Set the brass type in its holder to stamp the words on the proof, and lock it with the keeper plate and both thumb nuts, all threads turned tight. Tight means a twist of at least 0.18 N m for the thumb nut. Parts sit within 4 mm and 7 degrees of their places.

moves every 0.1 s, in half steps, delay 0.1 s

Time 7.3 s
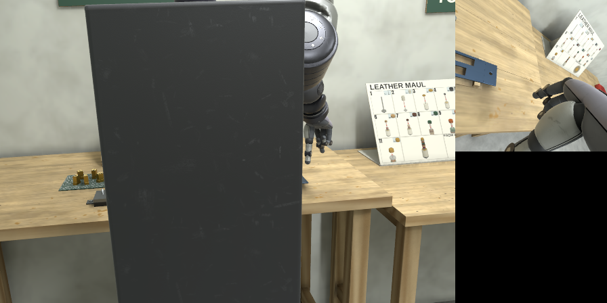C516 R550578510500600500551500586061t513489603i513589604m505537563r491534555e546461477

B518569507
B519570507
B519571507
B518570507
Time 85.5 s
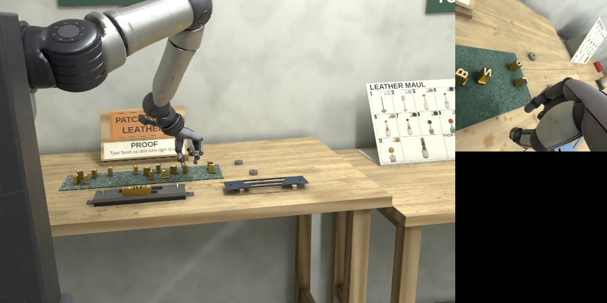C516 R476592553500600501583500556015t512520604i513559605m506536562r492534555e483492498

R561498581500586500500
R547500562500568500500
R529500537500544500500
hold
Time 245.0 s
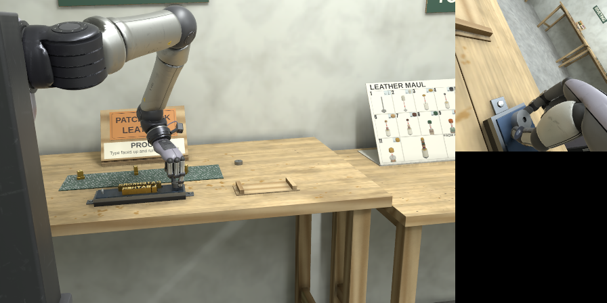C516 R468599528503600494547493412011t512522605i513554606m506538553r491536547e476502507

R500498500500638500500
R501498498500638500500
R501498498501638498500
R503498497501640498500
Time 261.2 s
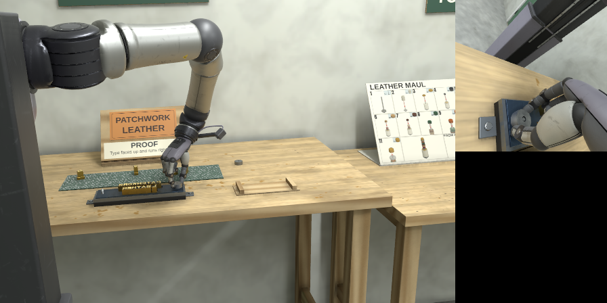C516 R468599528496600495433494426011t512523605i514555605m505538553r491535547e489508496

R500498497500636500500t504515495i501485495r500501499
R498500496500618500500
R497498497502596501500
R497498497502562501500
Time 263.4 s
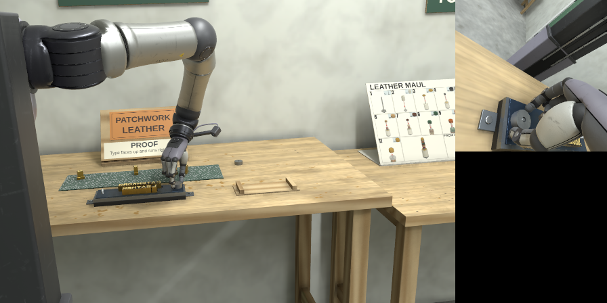C516 R468599528498600494471494404016t513519604i512560605m505536559r491534552e486508499

R497496500500356500500m500500502
R497496500500356500500m500500502
R497496500500356500500
R497498497500356500500
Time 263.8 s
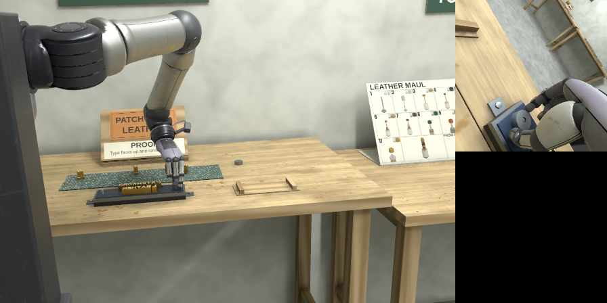C516 R468599528503600494549494413017t513519604i512560605m505536562r491533555e478504506

R497498497500356500500
R497498497500358500500
R497498497501358498500
R496498499501356498500
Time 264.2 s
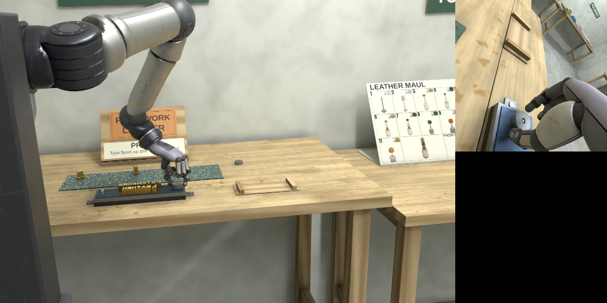C516 R468599528506600498597493475017t513519604i512560605m505536562r491533555e475497506

R496498499500356500500e516464477
R496498499500356500500
R497498497500356500500
R497498497502356501500
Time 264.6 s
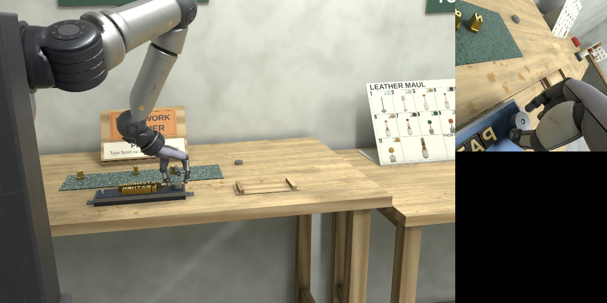C516 R468599528506600503585493552017t513518604i512560605m505536562r491533555e476491503

R495498496500360500500
R495500496500378500500
R497502495500400500500
R498502496500436500500e533498465
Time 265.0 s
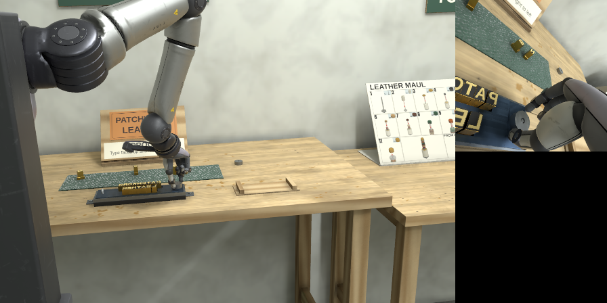C516 R468599528502600506528493596017t513518604i512560605m505536562r491533555e482486497

hold
hold
R497498500
hold
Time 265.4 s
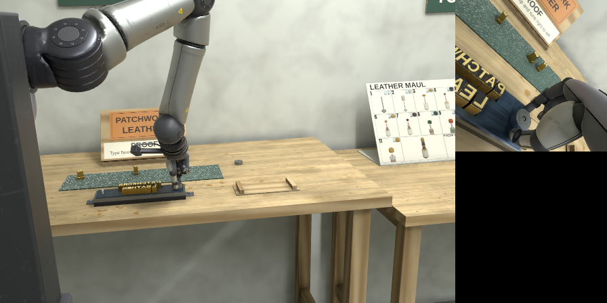C516 R468599527500600506508494599017t512518604i512560605m505536562r491533555e486486492

hold
Rt500505500i500495500
hold
R497498500500506500500t500505500i500494500
R497498500500514500500t500499500
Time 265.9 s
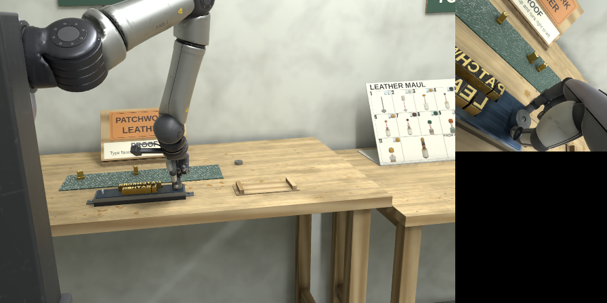C516 R468599528500600507508493599013t513521605i512557606m505536562r491533555e486486492

R497498500500534500500t500506499i501494499m500501499
R499498502500556500500t501512497i502489497m500500498r500500498
R497498500501586498500t502517495i503485495m500500497
R497498500501610498500i502486495m500500497r500500497
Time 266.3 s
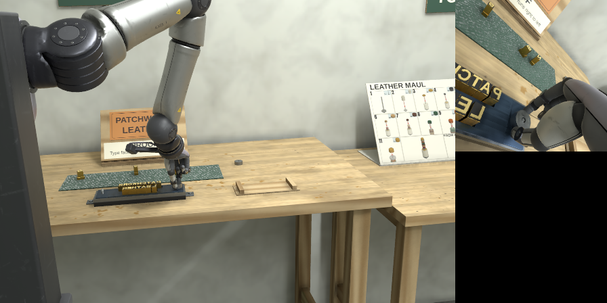C516 R468599528501600506528494596011t511522605i513555605m506536561r491533554e484486495

R497498500500628497500t504518495i502485495m500500497
R497498500498636499500m500500497r500500498e464530541
R497498500500638500500r500500498
R497498500500640500500t504518495i501486496m500500497r500500498
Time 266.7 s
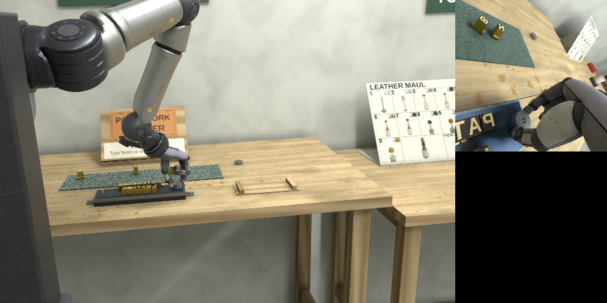C516 R468599528506600503587493548011t511521605i513554605m506536557r491533551e477491503

R497498500500640500500
R497498500500640500500m500500498r500501498
R497498500500640500500
R497498500500640500500t504518495m500501498r500501498
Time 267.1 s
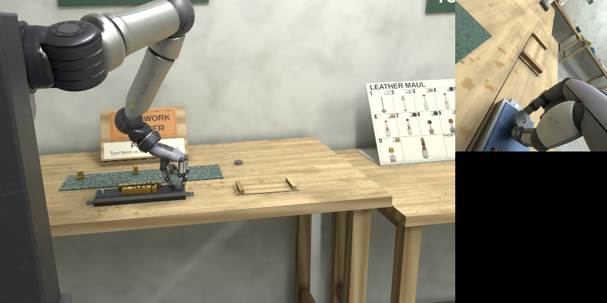C516 R468599528507600499598493483011t511522604i513554606m506537555r491534549e475495506

R499498502500640500500
R499498502500640500500
R499498502500640500500i503485495r500501499
R500498500500640500500
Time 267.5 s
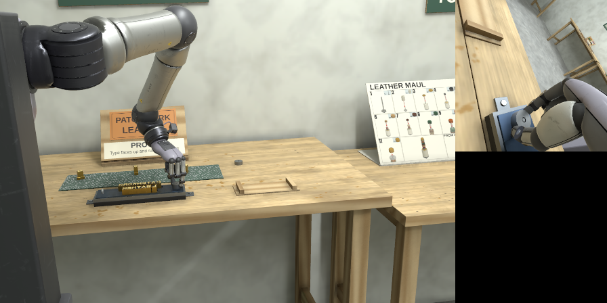C516 R468599528504600494559493419011t512522604i512555606m506537553r491535548e476501507

R500500500500638500500
R500498500500638500500
R501498498500638500500
R501498498500638500500
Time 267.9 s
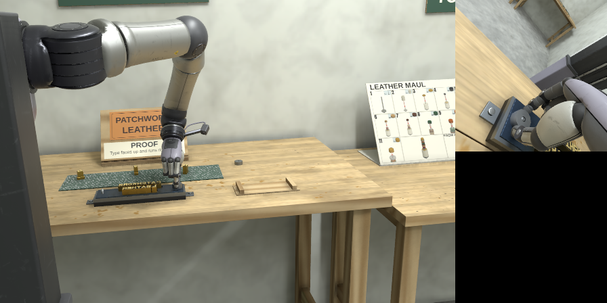C516 R468599528499600493486493401011t512523604i514555606m506538553r491536547e481507503

R501498498500638500500
R501498498500638500500
R500498497501640498500t504517495r500501500
R500498497500636500500
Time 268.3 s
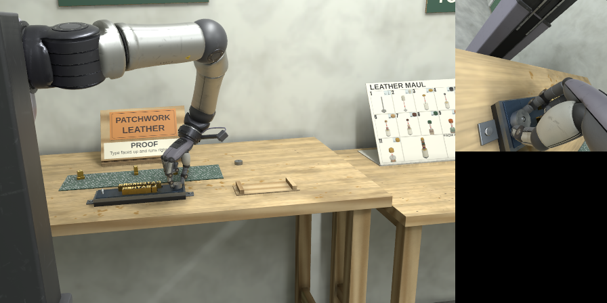C516 R468599528495600496421493439011t512523604i514555606m506538553r491536547e492509493

R498498496502620501500
R498498496502596501500t505515495
R497500497502562501500
hold
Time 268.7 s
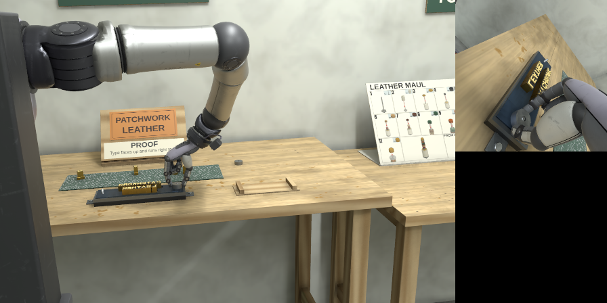C516 R468599528493600500400493499010t513524604i514556606m506538553r491537547e502511476

hold
R497498497
hold
hold
R497498497500488500500t501508498i500491498
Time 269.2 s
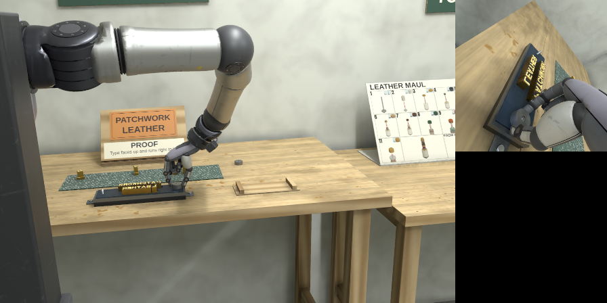C516 R468599528493600501401493508011t514523604i514556606m506538553r491537547e504512471

R497498497500472500500t500501500i501500500
R498496499498436499500t500499500i500502500
R498496499501400498500t501498500i501503500
R499496502500374500500t500496500i500503500
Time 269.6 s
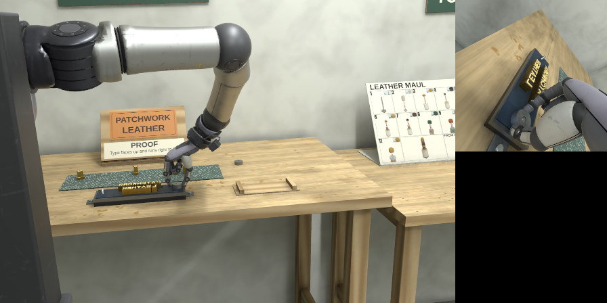C516 R468599527493600500400493494013t514522605i513558606m506538553r491537547e502511476

R496496502500364500500
R495496503500360500500m500499504r500499503
R496496502500360500500t499499500i499501499m500499506r500498505
R497498500500360500500t499500500i499500499m500499506r500498506
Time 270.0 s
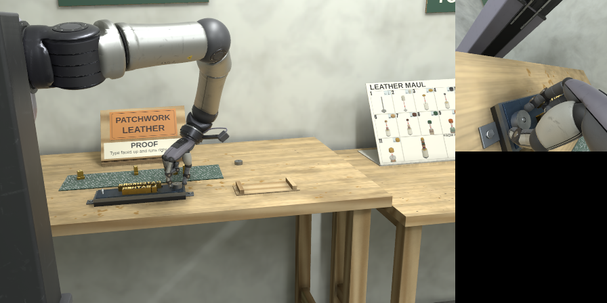C516 R468599528495600496429494430018t514518604i514560606m506537554r491536548e492508493

R497498500498360499500m500500505r500499505
R497498500498360499500m500500504
R497498500498360499500r500500502
R497498500500360500500
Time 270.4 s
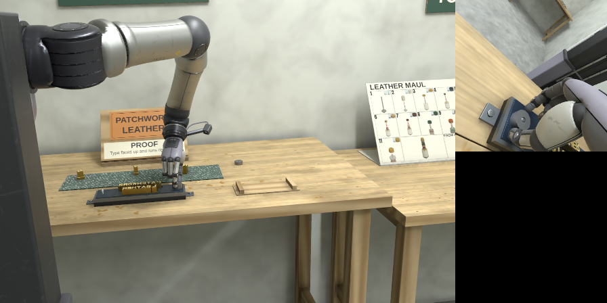C516 R468599528500600493499493400017t513518604i513560605m506536561r491534554e481506503

R497498500500360500500
R498498499500360500500
R498498499500360500500
R497496497500360500500
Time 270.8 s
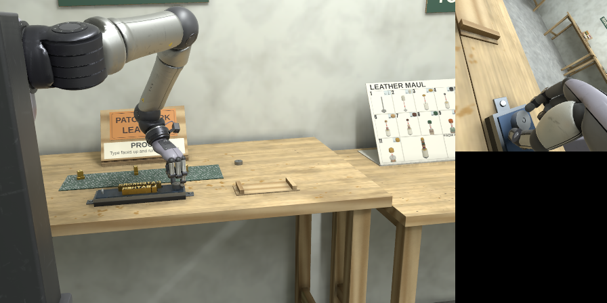C516 R468599528504600495570493429017t513518604i513560605m506536562r491534555e476501507

R496496499500360500500
R496498499501360498500e507462485
R496498499501360498500
R497498497500358500500
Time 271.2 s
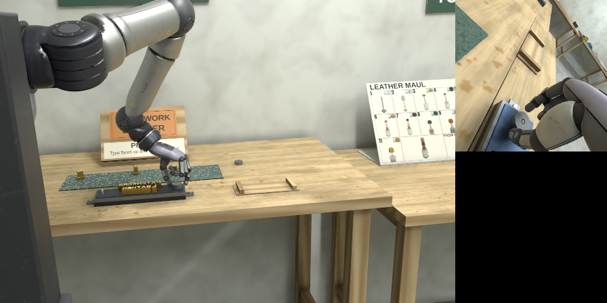C516 R468598528507600499600493498017t513518604i513560605m506536562r491534555e475494506

R495498496500362500500
R495500496500380500500
R495502496500404500500t499501500
R496502499500438500500e523492478
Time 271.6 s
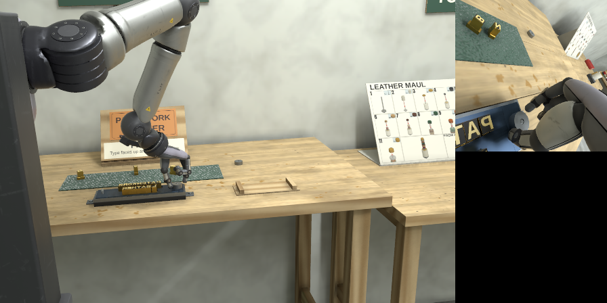C516 R468599528505600504573493568018t513518605i513560605m506536562r491534555e478489501

R496500499
hold
R498498499502496501500
hold
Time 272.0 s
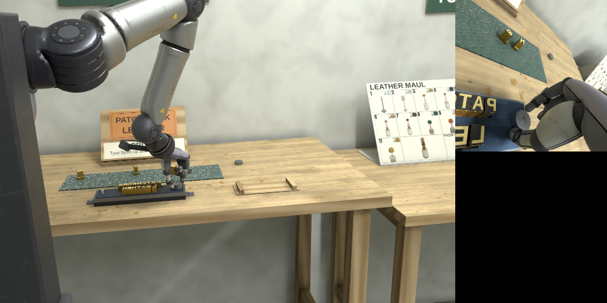C516 R468599528504600505553493585017t512519605i513560605m506536562r491534555e481488499

hold
R497500500500500500500
hold
hold
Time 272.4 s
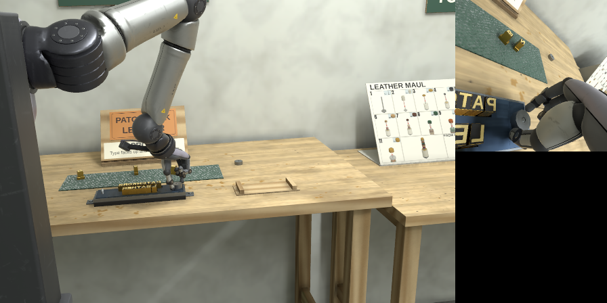C516 R468599528503600506552493585017t512519605i513560605m506536562r491534555e481488498

hold
R498498499t500505500i500496500
hold
R498498499500504500500t500505500i500496500
R500498500500512500500t500499500i500496500
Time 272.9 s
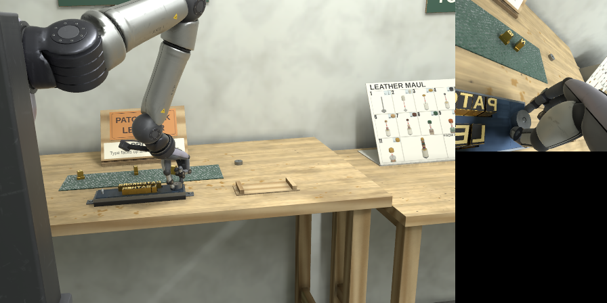C516 R467599528503600506552493585013t512521605i513558605m506536562r491534555e481488498

R499498502500532500500t500503499i500498499
R499498502500554500500t501510497i501492498m500500499r500500499
R497498500500582500500t502517495i502488496m500500497r500500498
R497498500500602497500t503518495i502487496
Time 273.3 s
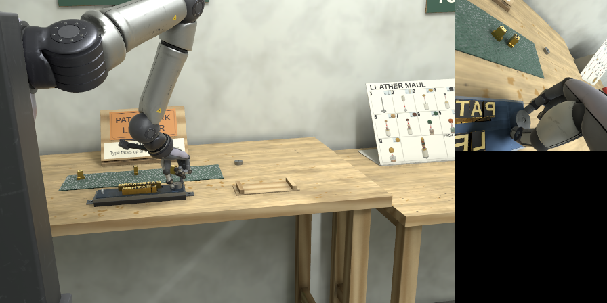C516 R468599528504600505564494577012t512521604i513556605m506536562r491534555e480489500

R499498502498616499500m500500497r500500498
R497498500498622499500m500500497r500500498e483532524
R497498500500626500500r500500498
R498498499500626500500m500500497r500500498
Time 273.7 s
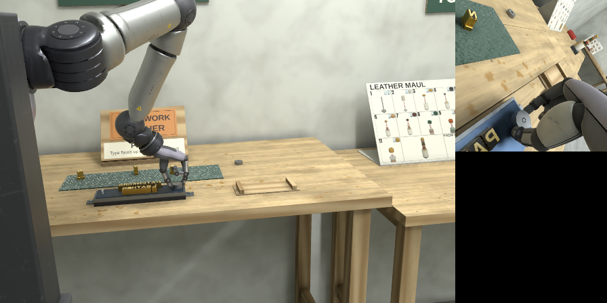C516 R468599528507600502596493529011t511522604i513555605m506536558r491534552e476492505

R498498499500626500500
R498498499500626500500t504517495m500500497r500501498
R499498502500626500500
R500498500500624500500
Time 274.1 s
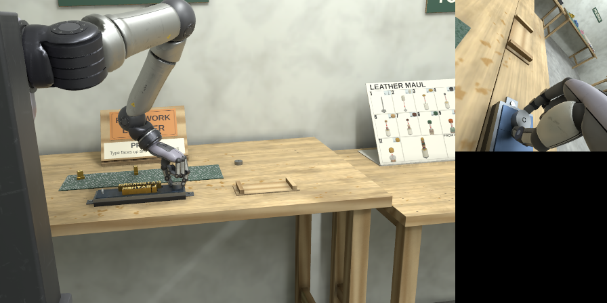C516 R468599528506600497592493461010t511523604i513555605m506536555r491535550e475498507

R500498500500614500500m500501499r500501498
R500498500500600500500
R498498499500580500500
R498498499500560500500
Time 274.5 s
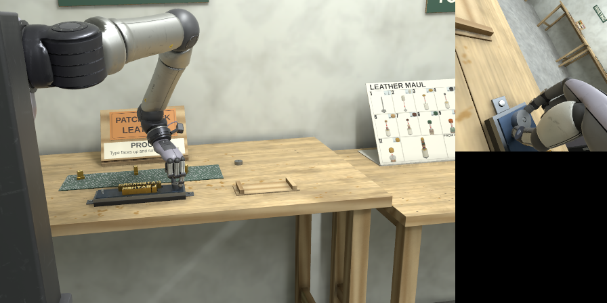C516 R468599528503600494549493413011t511523604i513555605m506537553r491536548e477503506

R498498499500538500500
Rt506516495r500500499
hold
hold
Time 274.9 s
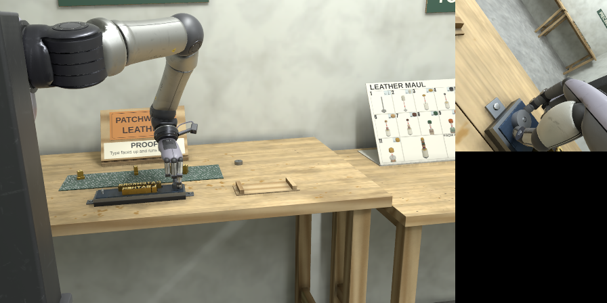C516 R468599528501600493524493403011t510523604i513556605m506537553r491536547e479505505

hold
R498498499500504500500t507523492i503479492
R498498499500510500500t508529488i504473489
R498498499500514500500i504473488
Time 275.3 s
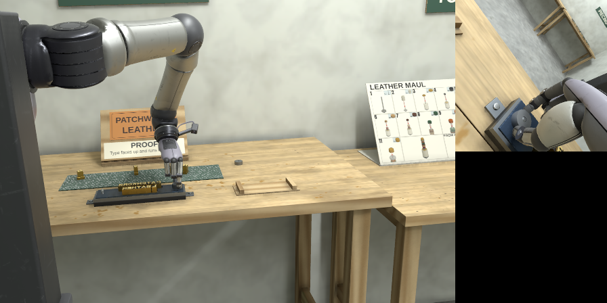C516 R468599528501600493523493403010t511524604i514556605m506537553r491536547e479505505

R498498499500516500500t508529487
R498498499500516500500i504473488
R498498499500516500500
R498498499501516498500
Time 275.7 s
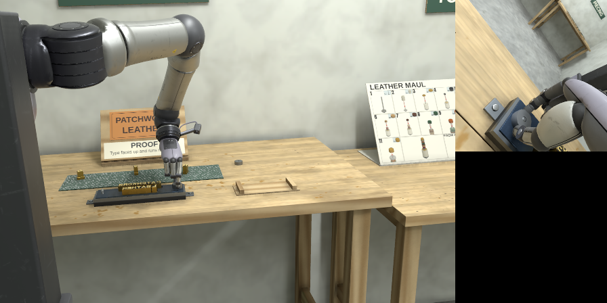C516 R468599528500600493516493402010t511524604i513555605m506537553r491536547e480506505

R498498499501516498500
R498498499500516500500
R498498499500516500500t510529487
R497498497500516500500
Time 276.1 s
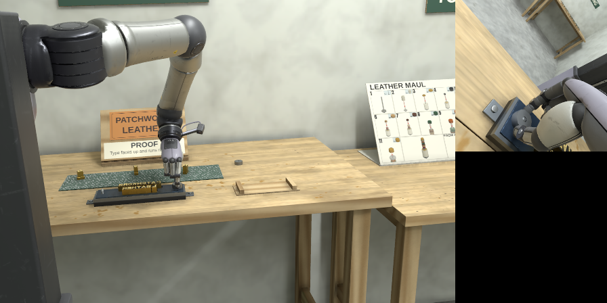C516 R468599528500600493508493401010t510524604i513555605m506537553r491536547e480506504

R498498499500516500500
R498498499500516500500
R498498499500516500500
R498498499500516500500
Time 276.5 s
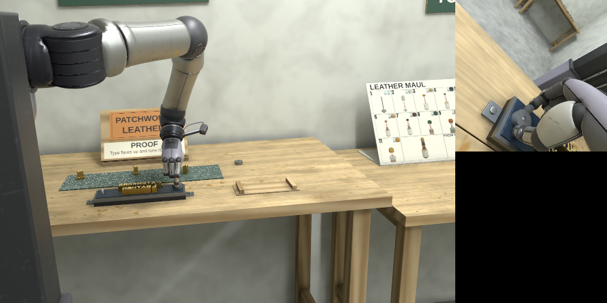C516 R468599528499600493499493400010t511524604i513555605m506537553r491536547e481507504

R498498499500516500500
R498498499500516500500
R498498499500516500500
R498498499500516500500
